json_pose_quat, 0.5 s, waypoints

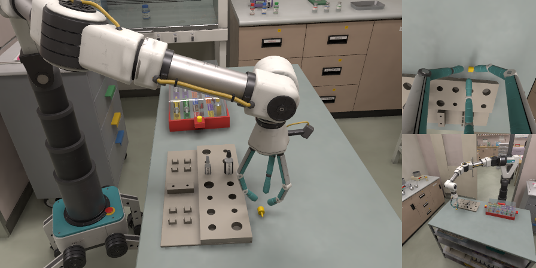R 463 -681 51, 0 0 -100, -68 -74 1, 28, tips 0 -21 200, 18 10 200, -18 10 200. Base. Camera 151 -1183 629, 26 78 -57, 94 -34 -4
{"arm": {"position": [0.463, -0.681, 0.051], "rotation": [0.003, 0.932, -0.364, -0.001], "gripper": 0.028, "thumb": [0.000, -0.021, 0.200], "index": [0.018, 0.010, 0.200], "middle": [-0.018, 0.010, 0.200]}, "base": [0.000, 0.000, 0.000]}

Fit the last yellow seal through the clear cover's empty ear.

{"arm": {"position": [0.460, -0.678, 0.050], "rotation": [0.002, 0.984, -0.176, -0.001]}}
